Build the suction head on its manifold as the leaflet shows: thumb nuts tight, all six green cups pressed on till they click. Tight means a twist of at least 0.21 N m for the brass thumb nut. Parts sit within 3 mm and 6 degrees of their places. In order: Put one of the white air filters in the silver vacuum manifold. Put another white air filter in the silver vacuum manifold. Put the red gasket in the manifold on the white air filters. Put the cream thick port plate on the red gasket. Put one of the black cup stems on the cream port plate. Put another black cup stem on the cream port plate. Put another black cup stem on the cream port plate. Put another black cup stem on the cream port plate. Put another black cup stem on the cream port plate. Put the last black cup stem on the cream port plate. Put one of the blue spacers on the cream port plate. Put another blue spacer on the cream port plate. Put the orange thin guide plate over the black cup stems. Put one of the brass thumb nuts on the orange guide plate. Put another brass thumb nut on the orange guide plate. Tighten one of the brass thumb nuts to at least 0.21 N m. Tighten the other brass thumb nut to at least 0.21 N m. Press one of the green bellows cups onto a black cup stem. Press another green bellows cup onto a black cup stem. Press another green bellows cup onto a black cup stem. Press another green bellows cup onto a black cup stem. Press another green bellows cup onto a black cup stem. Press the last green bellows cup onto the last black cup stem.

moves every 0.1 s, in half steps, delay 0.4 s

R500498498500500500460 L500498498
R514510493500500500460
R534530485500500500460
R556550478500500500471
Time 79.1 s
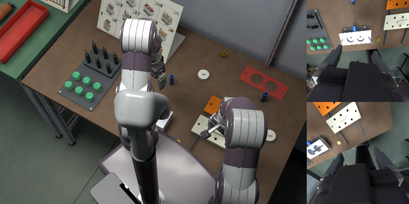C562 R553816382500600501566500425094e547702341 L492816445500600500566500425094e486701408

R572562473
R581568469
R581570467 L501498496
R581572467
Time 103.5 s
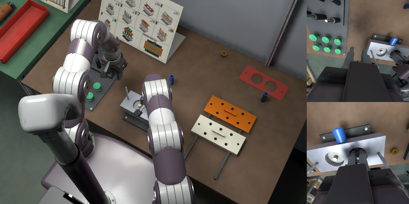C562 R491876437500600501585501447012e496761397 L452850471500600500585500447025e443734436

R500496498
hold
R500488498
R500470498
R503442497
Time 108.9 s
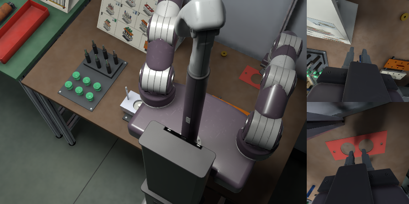C562 R622879481500600500582501442025e605766440 L521850519500600500585500447025e511734483

R497510497
R497500495500500498500
hold
hold
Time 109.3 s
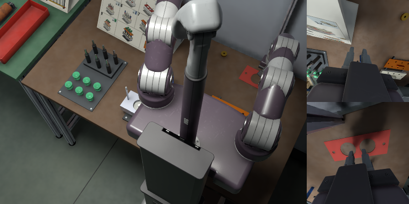C562 R621883481500600500581500442025e605770440 L520851519500600500585500447025e511734483

hold
hold
hold
R500508498
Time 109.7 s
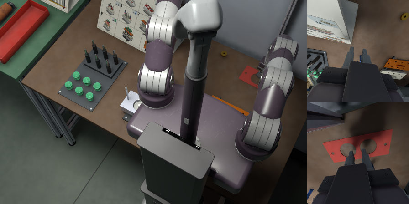C562 R621884481501600500581500442025e604772441 L520850519500600500585500447025e511734483

R500520498
R500526498
R502524498
R502522498
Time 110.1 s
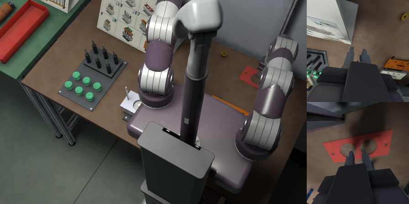C562 R621884481500600500581500442025e604772441 L520851519500600500585500447025e511734483

R500516498
R498508498
R499502496
hold
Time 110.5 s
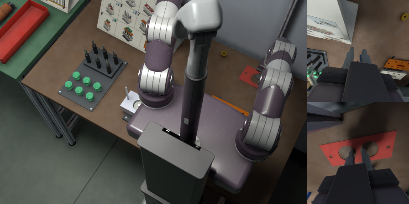C562 R621889481500600500581500442025e604777441 L520850519500600500585500447025e511734483

hold
R499500496500498502497
hold
R501500496500500500497
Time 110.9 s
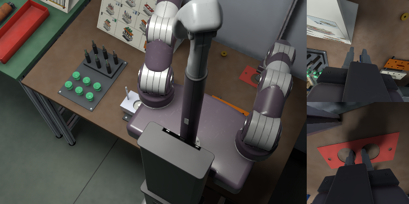C562 R621892481501600500581500442025e604779440 L520850519500600500585500447025e511734483

hold
R499500496500500500497
hold
R501500496500500500497
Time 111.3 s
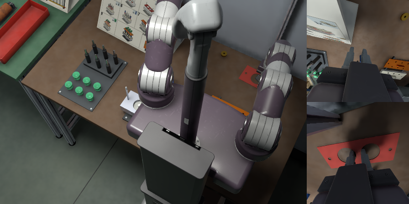C562 R621892481500600500582500442019e604779440 L520851519500600500585500447025e511734483

hold
R500500498500500500497
hold
hold
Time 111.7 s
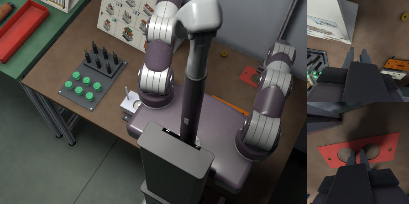C562 R621892481500600501582500442014e604779440 L520851519500600500585500447025e511734483

R501500496498500500496
R501500496498500500509
hold
hold
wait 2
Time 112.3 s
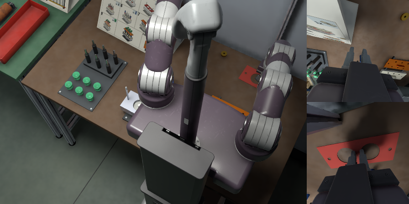C562 R621892481500600500582500442013e604779440 L520850519500600500585500447025e511734483

R500482498500500500490
R497460495
R486432491
R469414481
R451408471500498500500
R438414464
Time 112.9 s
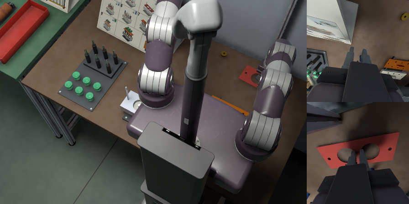C562 R621888481500600500582500442013e604775441 L520851519500600500585500447025e511734483

R431422460498498502500
R426430457498496502500
R422434456500496502500
R420436453500496502500
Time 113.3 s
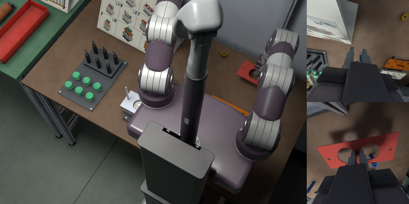C562 R614873477501600501582500443013e601759440 L520850519500600500585500447025e511734483

R420436453
R422436454498496502500
R426438457
R431444460500498502500
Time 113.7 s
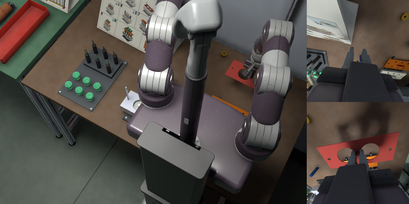C562 R595856467501600501583500445013e588737434 L520851519500600500585500447025e511734483

R444454467500498500500
R461468475
R480482487
hold
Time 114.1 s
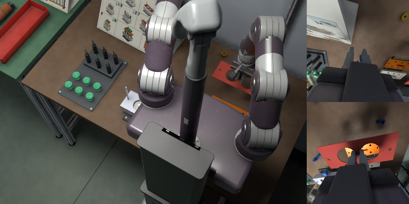C562 R581845459501600501584500446013e580727428 L520850519500600500585500447025e511734483

R500498498
hold
hold
B497504500
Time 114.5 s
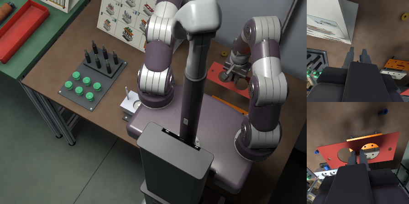C562 R574840455501600501585500447013e574720423 L520850519500600500585500447025e511734483

B491511500
B484519500
B477527500
B471534500
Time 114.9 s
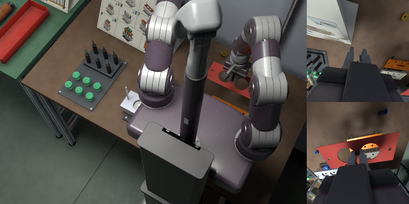C562 R574840455500600501585500447013e573720423 L520851519500600500585500447025e510734483

B466540500
B462545500
B459549499
B457551499
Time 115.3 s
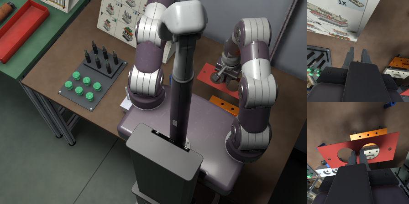C562 R563840453500600501585500447013e564720421 L509850517500600500585501447025e501734481

B456552500
B456553500
B457551500
B459549500
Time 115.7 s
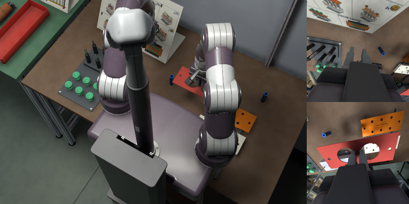C562 R537840450500600501585500447013e540720418 L483850513500600500585500447025e477734478

B463545500
B467540500
B471533500
B477526500
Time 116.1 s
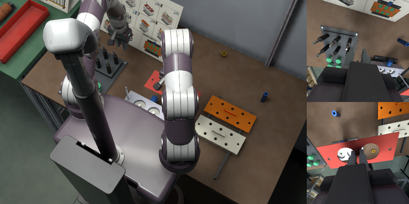C562 R508840446501600501585500447013e512720414 L454851509500600500585500447025e449734474

B484519500
B491511500
hold
hold
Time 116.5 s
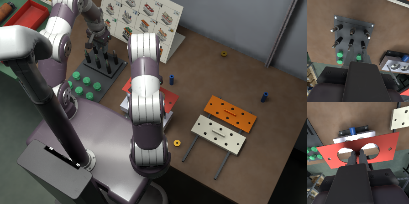C562 R487840443501600501585500447013e490720411 L433851506500600500585500447025e427734471

hold
hold
hold
R495506493 L509504488
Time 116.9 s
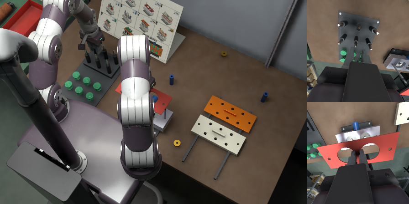C562 R483840442501600501585500447013e483720410 L429850506500600500585500447025e420734470

R500514492 L525512479
R504512493 L537518471
L540518470500502500500
L533514473
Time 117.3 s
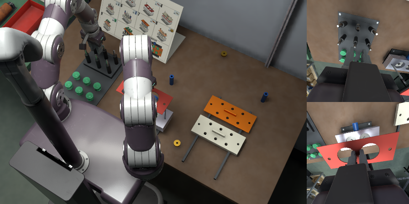C562 R483840442501600501585500447013e482720410 L429851506500600500585500447025e420734470

R500498498500498500500 L521510480
R498498498 L511504488
hold
hold
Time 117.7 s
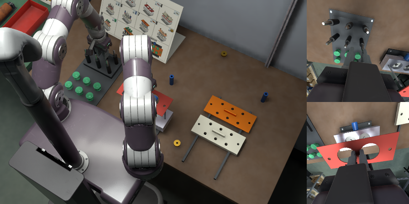C562 R483842441501600501585500447013e483722411 L436855500500600500585500447025e425736469

hold
hold
hold
hold
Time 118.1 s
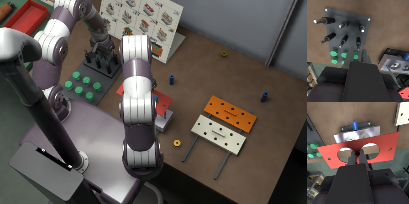C562 R483842441501600501585500448013e482722411 L438856498500600500585500447025e427737468

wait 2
R500500498
R502504498
R502508498
R502510498502502500500
R502510498
R503510497
R501510496
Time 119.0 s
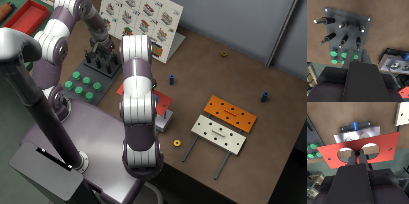C562 R483843442501600501585500448013e483722411 L438856498500600500585500447025e427737468

R499510496
R498510498
R500510498
R500508498500500502500
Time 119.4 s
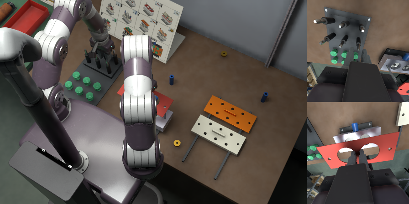C562 R483846442500600501585500447013e483724413 L439856499500600500585500447025e427737468

R500508498
R500510498
R500510498
R500510498
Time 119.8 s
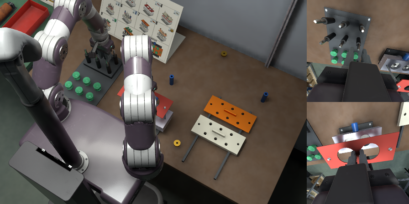C562 R483848442500600501585500447013e483726414 L438856499500600500585500447025e427737468

R501508496
R501506496
hold
hold
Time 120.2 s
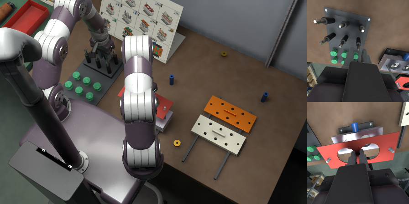C562 R483850442500600501585501447013e483728415 L439856499500600500585500447025e427737468

hold
R500520498
R500544498
R500560498
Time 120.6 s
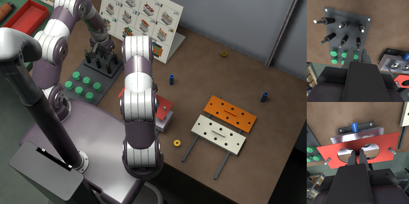C562 R483852442500600501585501447013e483729416 L439856499500600500585500447025e427737468

R500562498
R498558498
R498548498
R500534498
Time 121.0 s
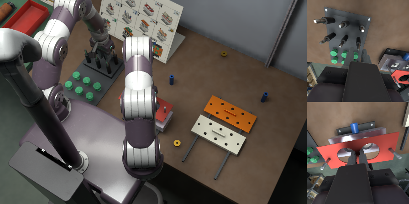C562 R483858442500600501585501447013e483733418 L438856498500600500585500447025e427737468

R500520498
R500508498
hold
hold
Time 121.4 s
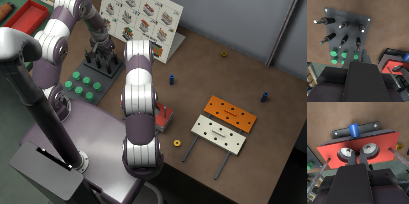C562 R483870442500600501585500447013e483744423 L439856499500600500585500447025e427737468

R501500496500500500515
hold
hold
hold
hold
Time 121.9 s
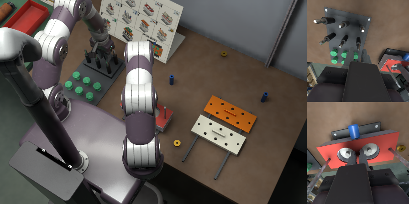C562 R483872442500600501585501447013e483747424 L439856498500600500585500447025e427737468

hold
R500496498
R500490498
R501482496
R512456492
R525428489
R538412484
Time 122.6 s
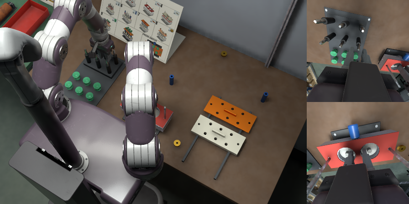C562 R483872442500600501585501447028e483747424 L438856499500600500585500447025e427737468

R552408479
R561412475
R568424472
R581456469
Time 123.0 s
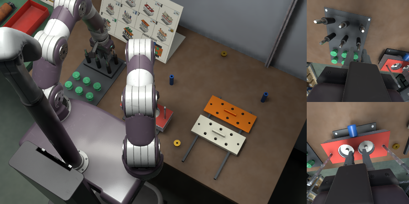C562 R486863441500600501585501447028e485739421 L438856499500600500585500447025e427737469

R594490464
R597522462
R594544464498500498500
R590556465
